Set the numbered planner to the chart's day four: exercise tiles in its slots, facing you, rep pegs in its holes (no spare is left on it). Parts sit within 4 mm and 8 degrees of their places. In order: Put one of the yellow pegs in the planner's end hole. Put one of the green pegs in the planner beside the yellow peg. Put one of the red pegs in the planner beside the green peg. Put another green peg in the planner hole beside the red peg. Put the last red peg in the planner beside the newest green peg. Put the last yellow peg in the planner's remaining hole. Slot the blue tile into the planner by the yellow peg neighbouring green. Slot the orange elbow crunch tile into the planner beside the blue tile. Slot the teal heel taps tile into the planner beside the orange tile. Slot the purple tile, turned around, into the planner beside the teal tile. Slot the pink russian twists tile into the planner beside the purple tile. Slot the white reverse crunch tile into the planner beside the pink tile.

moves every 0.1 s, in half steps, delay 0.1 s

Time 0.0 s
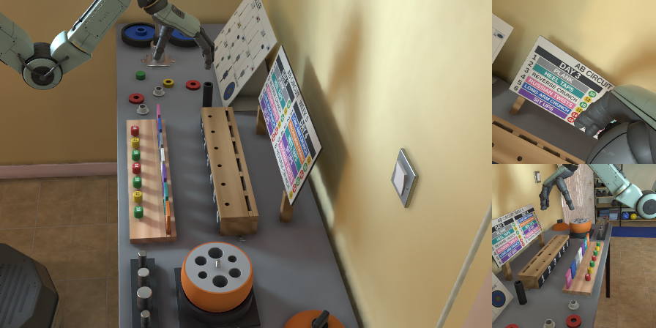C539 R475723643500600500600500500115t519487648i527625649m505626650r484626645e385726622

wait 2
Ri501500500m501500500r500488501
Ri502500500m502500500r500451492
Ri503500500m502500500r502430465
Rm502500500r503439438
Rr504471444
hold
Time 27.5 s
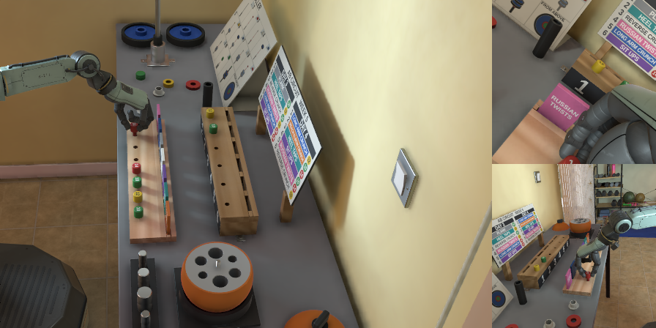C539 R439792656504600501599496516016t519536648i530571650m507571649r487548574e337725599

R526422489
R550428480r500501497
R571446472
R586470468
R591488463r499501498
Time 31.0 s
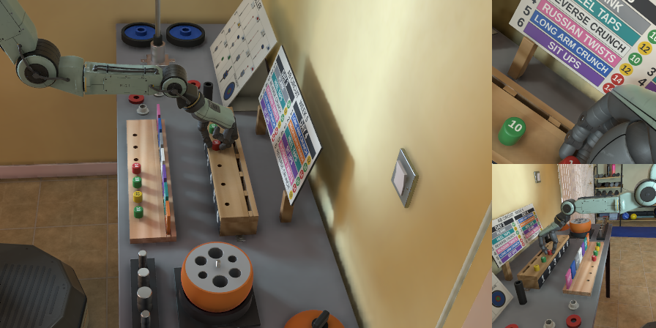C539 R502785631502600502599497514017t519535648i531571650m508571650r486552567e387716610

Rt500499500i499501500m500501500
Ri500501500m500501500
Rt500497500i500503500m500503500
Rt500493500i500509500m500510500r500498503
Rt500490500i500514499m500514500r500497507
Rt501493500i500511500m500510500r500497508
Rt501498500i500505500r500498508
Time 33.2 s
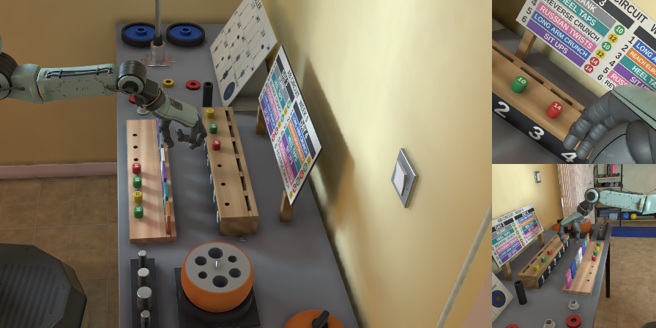C539 R475775614504600502599496515040t520527649i530586650m508585650r486548579e360724605

R411506444
R412514445498498501500
R418526449
R439546462
R463562475
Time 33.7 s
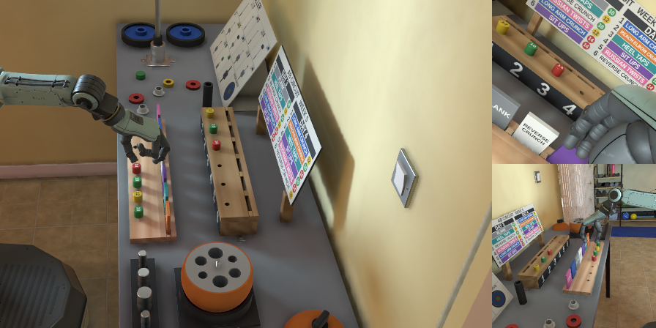C539 R452779599504600501599496516040t520527649i530586650m508585650r486548579e337725606

R482556489
R497538497
R499520498
hold
hold
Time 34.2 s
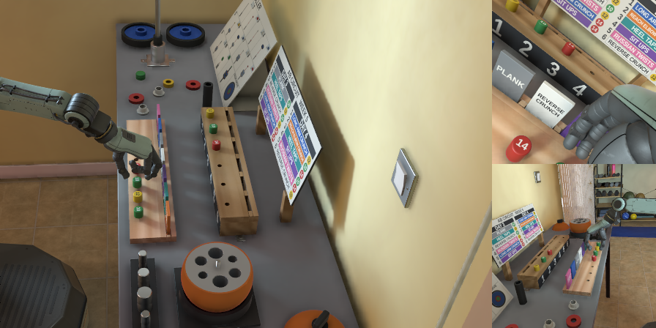C539 R448790597503600501599496516040t520527649i530586650m508585650r486548579e334725607

hold
R501510502t500501500i500498500m500498500
R501518502t500504500i500495500m500495500
R500524500i500495500
R500524500t500504500i500495500m500495500
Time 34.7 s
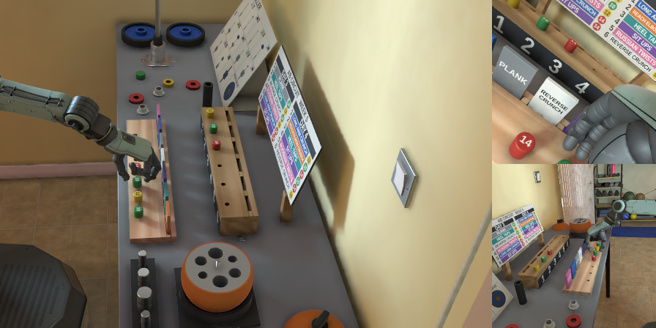C539 R448793597503600501599497516035t520529649i530582650m508582650r486548579e334725607

R500518500t500504500i500495500m500495500
R500510500i500495500m500495500
Rt500504500i500494500m500495500
Rt500504500i500494500m500495500
Rt500504500i500494500m500495500
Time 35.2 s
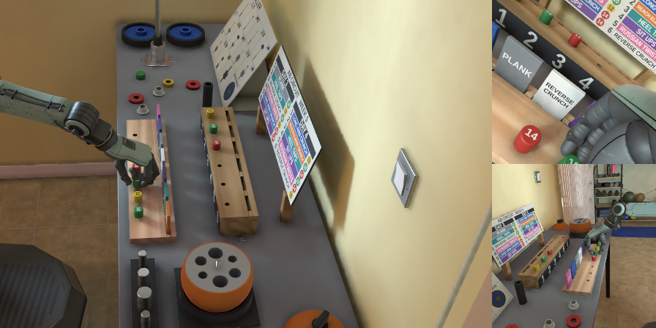C539 R448796597503600501599497516022t520534649i530574650m508575650r486548579e335725607

Rt500499500i500494500m500495500
Rt500504499i500498499m500499499
Rt501512497i499495498m499496498r500501498
Rt502520495i499493497m499494497r500500496
R500498500t502520494i499492497m499492496
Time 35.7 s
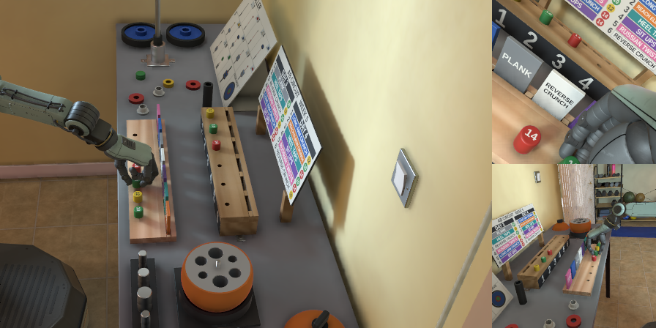C539 R448796597503600501599497516017t520536648i531571650m508572650r486549578e335725607

R500488500t502519494i498490496m500491496r500500497
R500478500m500490496r500500497
R500464500i498489497r500500497
R503450501r500501497
R512432503r500501497
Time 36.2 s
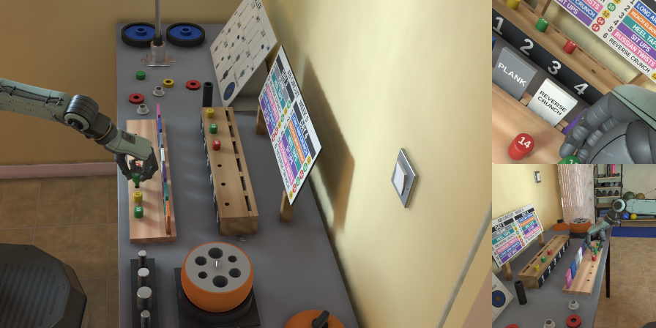C539 R448790597504600501599496516016t520537648i531571650m509572650r486548573e334725607

R529420507
R556430512i498490496r500501497
R578450518
R593472522
R598488524r500502498
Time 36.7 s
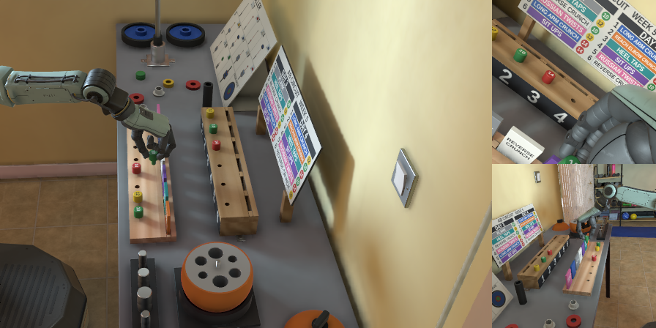C539 R462773600503600500599497516016t520536648i531570650m509572650r486550569e344725605

R599496526
R599498526
R598500524
R598502522
R590504521
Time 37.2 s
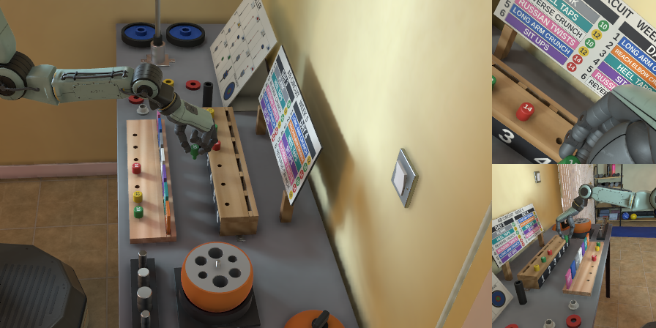C539 R490772607503600500599497516016t520536648i531570650m509572650r486552567e371722603

R576510518
R549516511
R525520506
R509514500
hold
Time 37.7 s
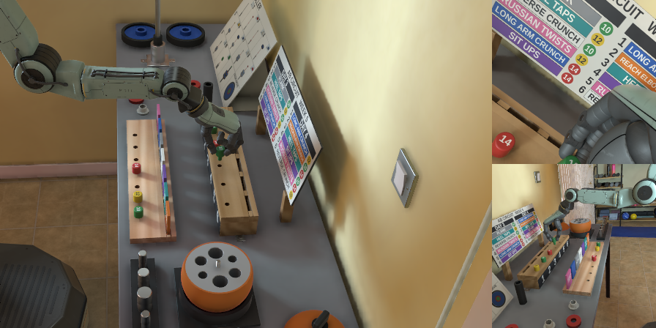C539 R505776611503600501599497516016t520536648i531571650m509572650r486552567e388716603

hold
hold
R500508500500506500500
R499516503500512500500
R499520503
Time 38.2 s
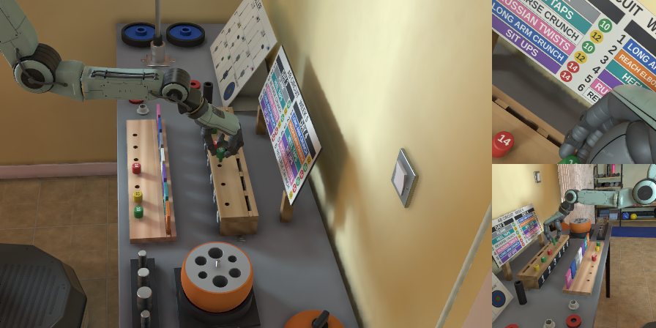C539 R505777611503600501599497513016t520536648i531570650m509572650r486552567e388716604

R500518500
R500516500
R500516500
R500518500
R498520501
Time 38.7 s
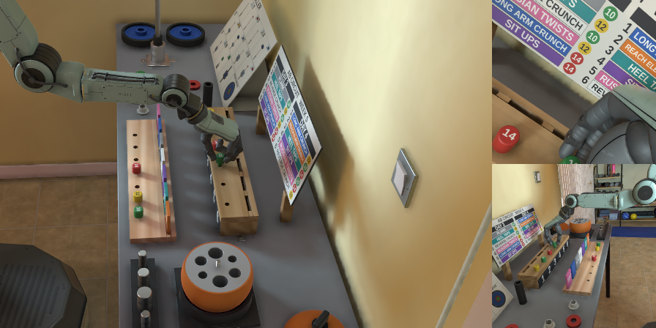C539 R505782611503600500599497511016t520536648i531570650m509572650r486552567e388716604

R500516500
R500512500
hold
hold
hold
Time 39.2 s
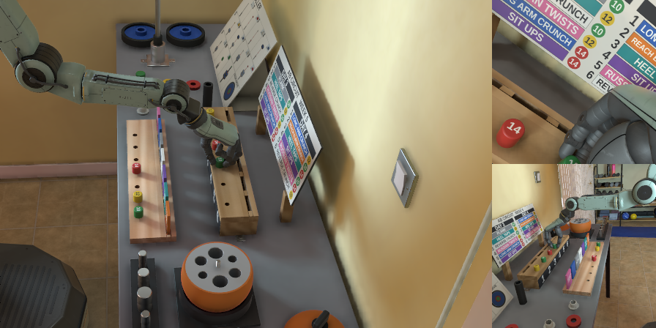C539 R505785611503600500599497511016t520536648i531571650m509572650r486552567e389716604

Rt502515496i498493497m499493497
Rt501505499i499497499m500498499
Rt500499500i500501500m500501500
hold
Rt500499500i500501500m500501500
Rm500501500
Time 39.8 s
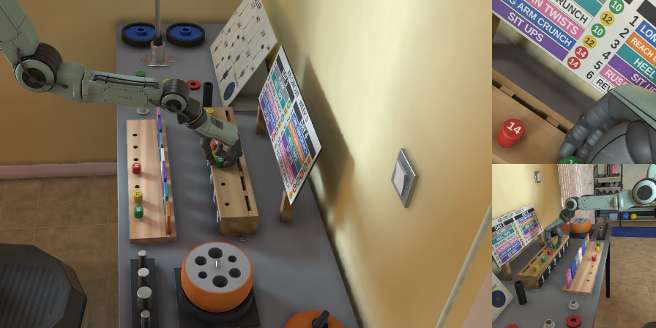C539 R505785611503600500599497511020t520534649i531573650m508573650r486552567e389716604

Rt500497500i500503500m500503500
Rt500493500i500509500m500509500r500498503
Rt500490500i500515500m500514500r500497507
Rt500493500i500511500m500510500r500497509
Rt500498500i500505500m500504500r500498508
Rt500501500r500500505
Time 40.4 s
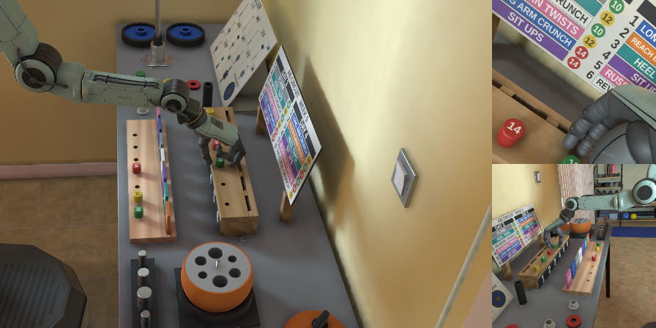C539 R505785611503600500599497511042t520525649i531586650m509586650r486549575e389716604

Rr500500503
Rr500500502
hold
R500492500
R498480501
R491464500
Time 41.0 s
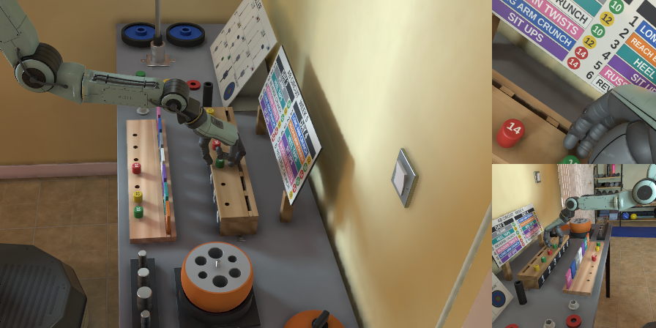C539 R505785611503600500599497511040t520526649i531586650m508586650r486548579e388716604

R480456500
R452464500
R422478502
R404490501500498500500
R400498501500496500500
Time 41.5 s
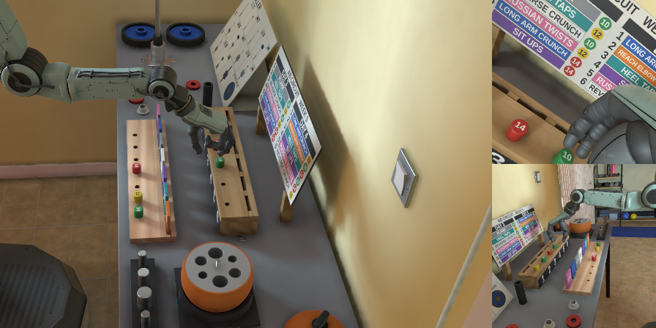C539 R495776611504600500599496511040t520526649i531586650m508586650r486548579e377720604

R398504502501496502500
R400506501
R400506501501498502500
R402506500501496502500
R404514501499496503500
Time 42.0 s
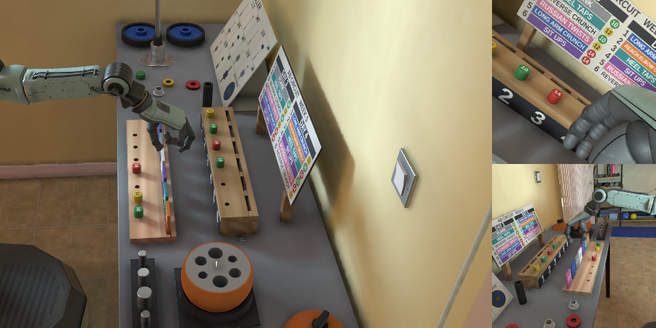C539 R467776612504600501599496513040t520526649i531586650m508586650r486548579e349725604

R411528503
R435548501500498500500
R461560500
R483554501
R496536500
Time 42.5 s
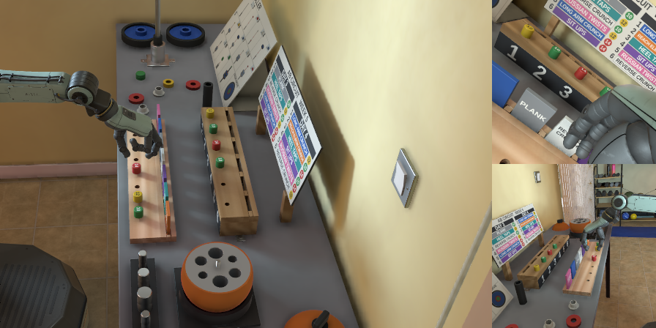C539 R446785612504600500599496516040t520526649i531586650m508586650r486548579e329724605

R500518500
hold
hold
R500508500t500502500i500498500m500498500
R498520501t500505500i500494500m500495500
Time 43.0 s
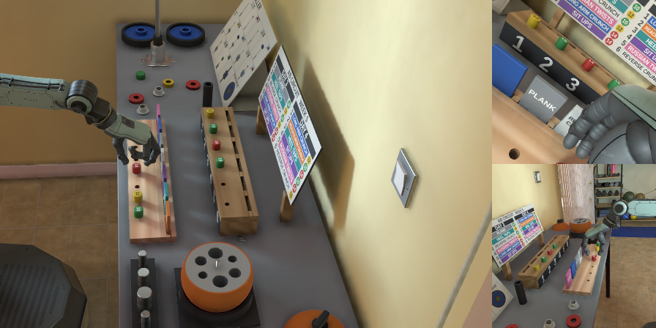C539 R446790612504600500599496516040t520526649i531586650m508586650r486548579e329724605

R498524501
R500524500t500504500i500494500m500495500
R500518500t500504500i500494500m500495500
R500510500i500494500m500495500
Rt500504500i500494500m500495500
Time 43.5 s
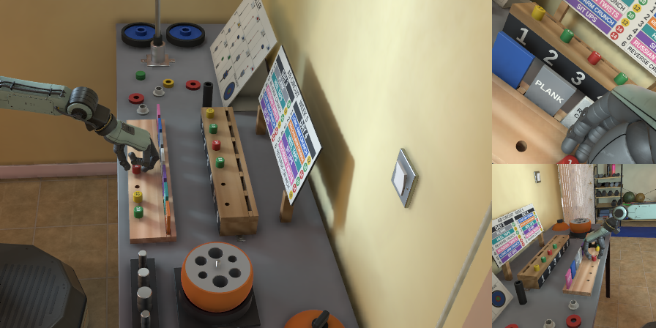C539 R446796612504600500599496516028t520532649i531578650m508579650r486548579e330724605

Rt499504500i500494500m500495500
Rt499504500i500494500m500495500
Rt500499500i500498500m500495500
Rt501507498i499497498m499497498r500500499
Rt502515496i498494497m499495497r500500497
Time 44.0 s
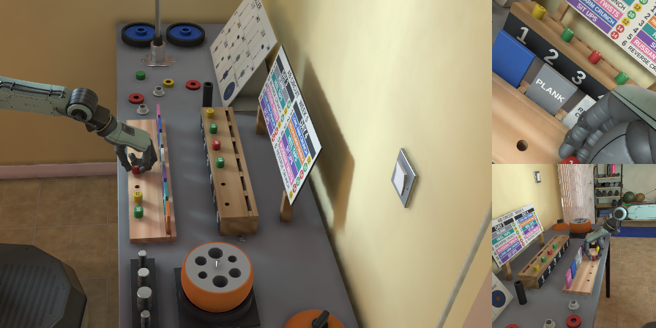C539 R446796612504600500599496516018t519534649i531571651m509573650r486548579e330724605

Rt502519495i498493498m499495497r500500496
R500498500t501514496i499494498m500495498
R500490500i499493498r500500497
R500478500t501513496i499492497m500494497r500500497
R500466500t501514496r500500497
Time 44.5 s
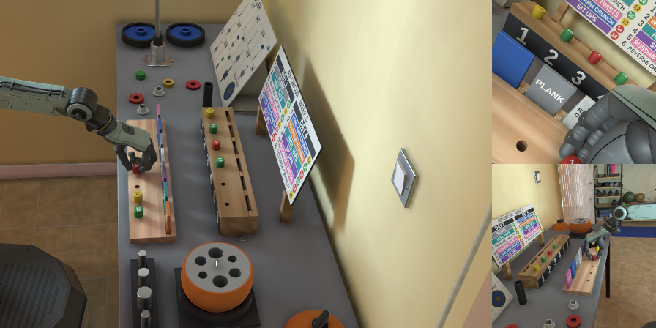C539 R446795612504600500599496516016t519537648i531571650m508573650r486548575e330724605

R502454499m500493497r500501497
R510436498t502515496r500501497
R524424494r500501497
R548430485t502517495i498491497m499492497r500501497
R570444475t502519495
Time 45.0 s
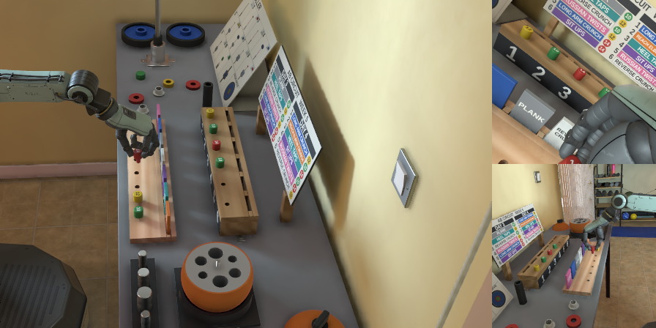C539 R448780611504600500599496516016t519537648i531571650m508573649r486549570e331724605

R585466470r500501498
R592486470r500502499
R593496469
R593498469
R593498467
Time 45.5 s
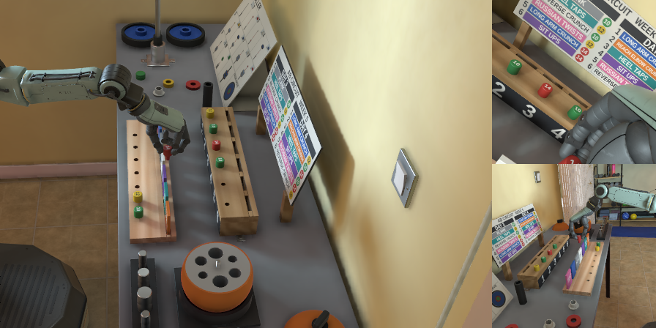C539 R471772604503600501599497516015t519537649i530571650m508573649r486552568e355725603

R591498468
R593500469
R592500470
R582504472
R569510478
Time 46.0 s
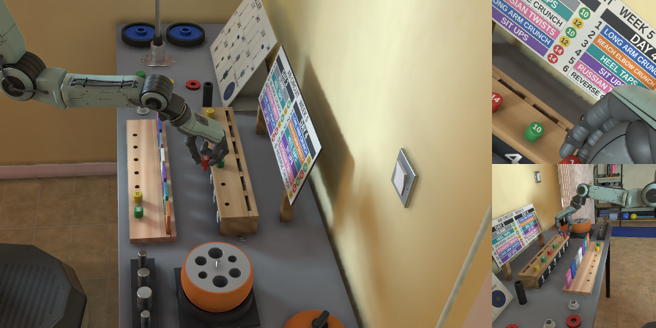C539 R497772595503600501599497516015t519537649i530571650m508573649r486552568e381718599

R544516485
R523518492
R508514499
hold
hold
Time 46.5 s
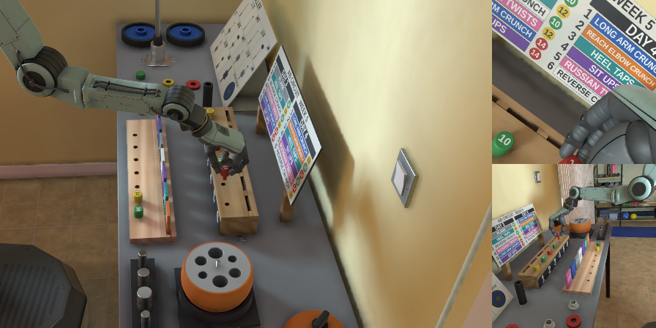C539 R508776591503600501599497516015t519537649i530571650m508573649r486552568e393713596

R498500501500500500500
hold
R500502500
R498508501499504503500
R499514503500508504500
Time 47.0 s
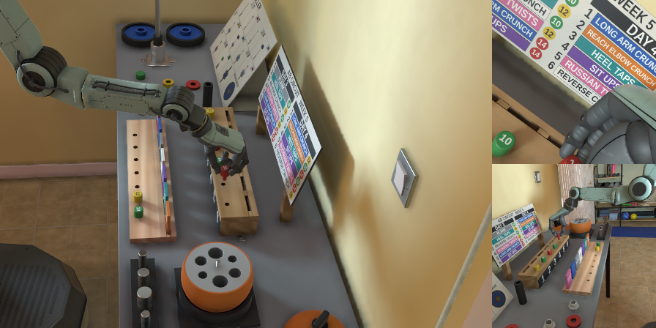C539 R508776591503600500599497515015t519537649i530571650m508573649r486552568e393713596

R499518503
R498518501
R498516501
R500514500
R500518500
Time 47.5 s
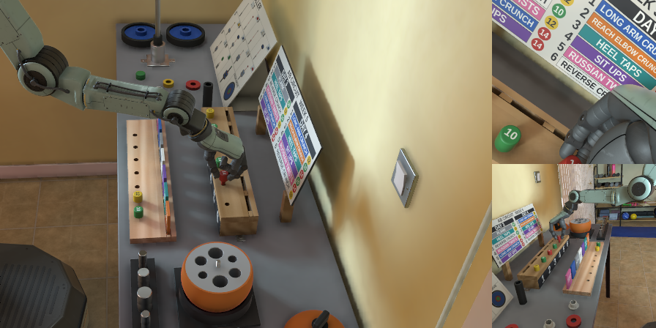C539 R508781592502600500599498512015t519537649i530571650m508573649r486552568e393713597

R500520500
R500516500
R500512500
R500506500
hold
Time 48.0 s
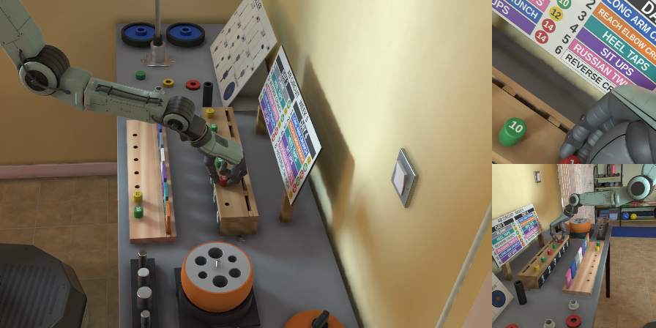C539 R508785592502600500599498512015t519537649i530571650m508573649r486552568e394712596

hold
Rt501509498i499495499m500496499
Rt500501500i500499500m500499500
Rt500499500i500501500m500501500
hold
Rt500500499i500501500m500501500
Rt500499500i500501500m500501500
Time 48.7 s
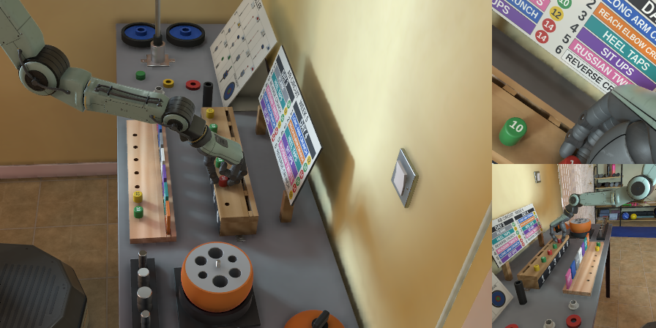C539 R508785592502600500599498512020t519535649i531573650m508575650r486552568e394712596

Rt500495500i500506500m500505500r500500501
Rt500491500i500512499m500510499r500498505
Ri500512500m500511500r500497508
Rm500507500r500497508
Ri500503500r500499506
Rt501500500r500500504
